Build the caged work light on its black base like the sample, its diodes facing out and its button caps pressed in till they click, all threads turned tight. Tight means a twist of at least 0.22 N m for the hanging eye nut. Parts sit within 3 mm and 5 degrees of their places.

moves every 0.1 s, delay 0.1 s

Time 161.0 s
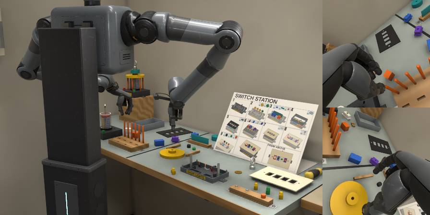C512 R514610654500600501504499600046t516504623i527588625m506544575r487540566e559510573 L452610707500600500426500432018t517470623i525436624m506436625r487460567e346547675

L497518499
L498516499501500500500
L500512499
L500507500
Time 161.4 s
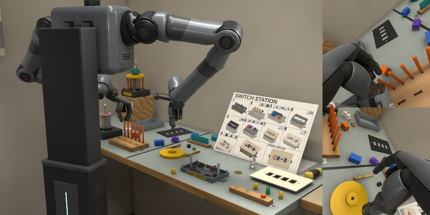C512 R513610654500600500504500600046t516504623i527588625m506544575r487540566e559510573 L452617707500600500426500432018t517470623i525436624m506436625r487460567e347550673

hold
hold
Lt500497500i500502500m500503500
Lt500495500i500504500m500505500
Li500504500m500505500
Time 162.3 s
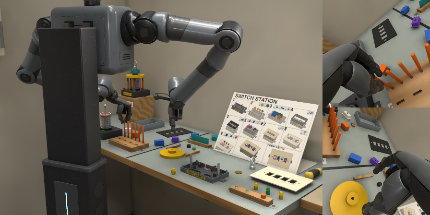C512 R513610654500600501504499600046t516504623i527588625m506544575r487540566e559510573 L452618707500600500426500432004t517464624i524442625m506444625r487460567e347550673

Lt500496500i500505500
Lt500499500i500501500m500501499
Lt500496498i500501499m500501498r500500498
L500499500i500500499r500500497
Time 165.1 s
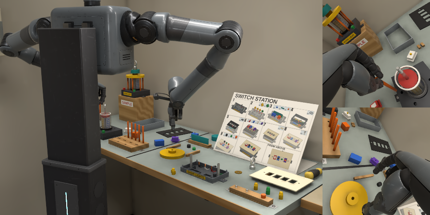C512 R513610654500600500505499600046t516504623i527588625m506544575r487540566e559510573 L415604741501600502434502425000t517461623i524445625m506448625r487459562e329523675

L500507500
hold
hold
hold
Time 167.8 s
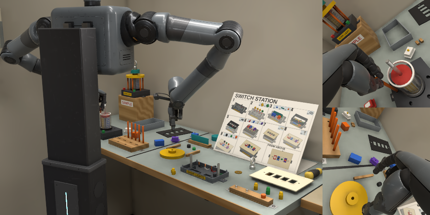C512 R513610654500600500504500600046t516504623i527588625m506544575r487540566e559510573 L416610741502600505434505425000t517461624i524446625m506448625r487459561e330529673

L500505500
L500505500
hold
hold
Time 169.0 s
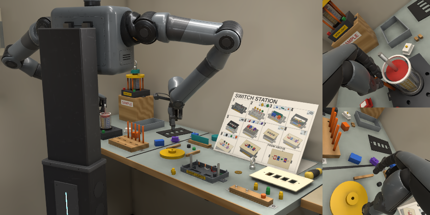C512 R513610654500600501504499600046t516504623i527588625m506544575r487540566e559510573 L416615741502600506434506425000t517462624i524445625m506447625r487459561e332533672

Lt500502500i500498500m500497500
Lt500503500i500497500m500497500
Lt500506500i501494500m500492500r500500501
Lt500507500i501491500m500488500r500501503
Lt500505500i501492499m500488499r500501504
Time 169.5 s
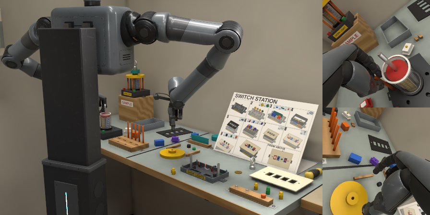C512 R513610654500600500504500600046t516504623i527588625m506544575r487540566e559510573 L416615741502600506434505425009t517466624i525440625m506442625r487459562e332533672

Li500496500m500495500
L500498500i500501500m500501500r500500502
L500491500i500502500
L500481500t500501500i500501500r500500501
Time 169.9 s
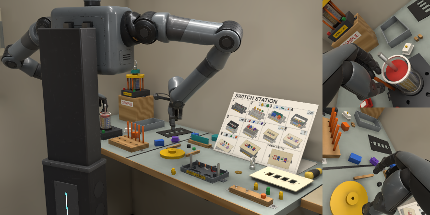C512 R513610654500600500504500600046t516504623i527588625m506544575r487540566e559510573 L416614741502600506434505425018t517470624i525435625m506435625r487459566e331532672

L502468499500502500500
L504460496499505500500
L509463491499506501500
L516471485499506501500
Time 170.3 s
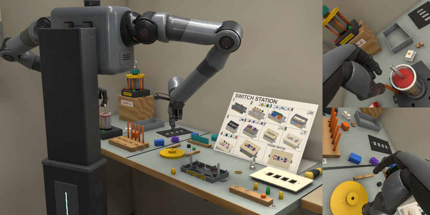C512 R513610654500600500504500600046t516504623i527588625m506544575r487540566e559510573 L417600740502600505431505428018t517471624i525436625m506436625r487460566e328520675

L524484477499507500500
L530496471498507500500e505507505
L533503468499507500500e510518505
L535508466499508501500e513525505
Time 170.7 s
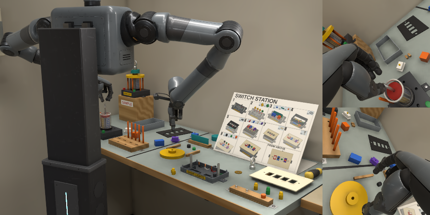C512 R513610654500600501504499600046t516504623i527588625m506544575r487540566e559510573 L428595729502600503424503435018t517471624i525436625m506436625r487460566e330522677

L535512466499508501500e516529504
L535514466499507500500e518530503
L533516467499507500500e520530502
L531517469498507500500
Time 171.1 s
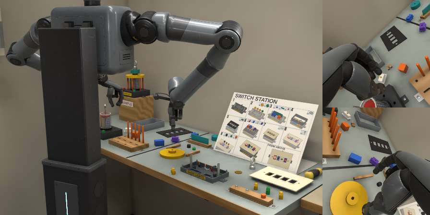C512 R513610654500600500505500600046t516504623i527588625m506544575r487540566e559510573 L444600714501600502417502445018t517471624i525436625m506436625r487460566e338535678

L527515474499506500500
L522513479499505501500
L515509485499504500500
L509506490
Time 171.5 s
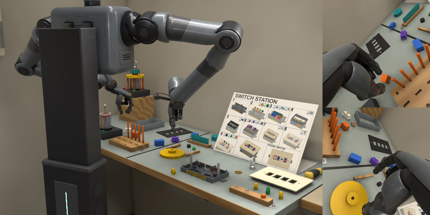C512 R514610654500600500505500600046t516504623i527588625m506544575r487540566e559510573 L455606703500600500412500452018t517471624i525436625m506436625r487460566e345544679

L504503495500501500500
L501501499
hold
hold
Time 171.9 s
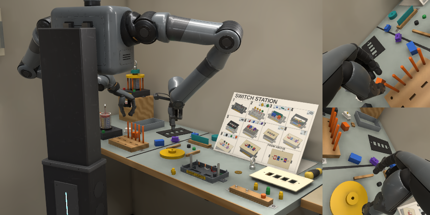C512 R513610654500600501505499600046t516504623i527588625m506544575r487540566e559510573 L456608701500600500411500454018t517471624i525436625m506436625r487460566e346545678

L500508500
L500516500
L500518500
L500516500
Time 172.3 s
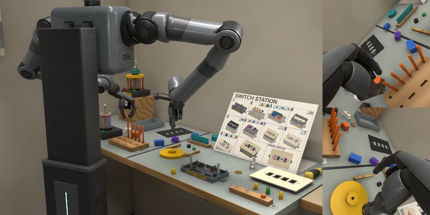C512 R513610654500600500504500600046t516504623i527588625m506544575r487540566e559510573 L456612701500600500411500454018t517471624i525436625m506436625r487460566e347547677

L500514500
L500512500
L500507500
hold
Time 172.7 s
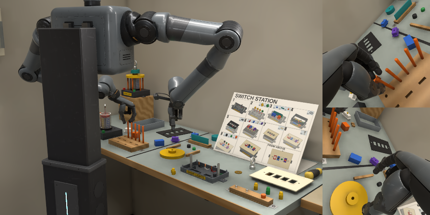C512 R513610654500600500504500600046t516504623i527588625m506544575r487540566e559510573 L456618701500600500411500454018t517471624i525436625m506436625r487460566e348549675

hold
Lt500497500i500503500m500503500
Lt500495500i500505500m500505500
Lt500495500i499505500m500505500
Lt500495500i499506500m500505500
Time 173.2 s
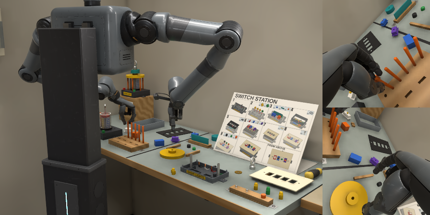C512 R513610654500600500505500600046t516504623i527588625m506544575r487540566e559510573 L456618701500600500411500454010t517467624i525440625m506440625r487460566e348549675

Lt500495500i499506500m500505500
Lt500495500i499506500m500505500
Lt500495500i499505500m500506500
Lt500499499i500502499m500501499
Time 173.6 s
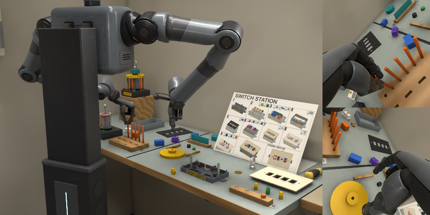C512 R513610654500600501504499600046t516504623i527588625m506544575r487540566e559510573 L456618701500600500411500454000t517462624i524446625m506445625r487460566e348549675

Lt500496498i500502498m500502498r500500499
L500500500i500502499r500500497
L500498500t500494499
L500490500i500503500m500502500r500500497
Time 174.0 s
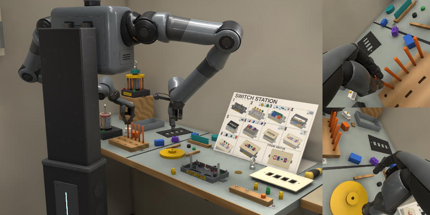C512 R513610654500600500505500600046t516504623i527588625m506544575r487540566e559510573 L456618701500600500411500454000t517462623i524446625m506446624r487459564e348549676

L500482501
L499480506500502500500
L497481512500505500500
L493480525500510500500m500504499r500499499
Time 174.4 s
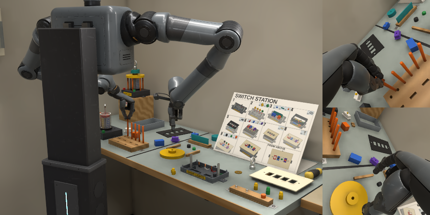C512 R513610654500600501504499600046t516504623i527588625m506544575r487540566e559510573 L456610704500600501410501457000t517461624i524447625m506445625r487459562e346544679

L489480536500514500500
L485482541500517499500
L480486542500518499500
L476491540500517500500
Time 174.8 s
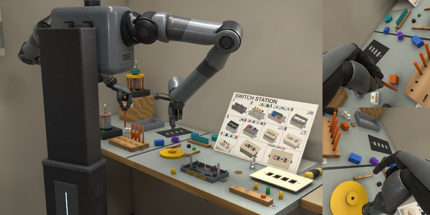C512 R513610654500600500505500600046t516504623i527588625m506544575r487540566e559510573 L449602721501600501402501480000t517461624i524447625m506446626r487458561e344525691

L474497537499517500500
L471503535499517499500
L468507532500517499500
L470510526500515499500
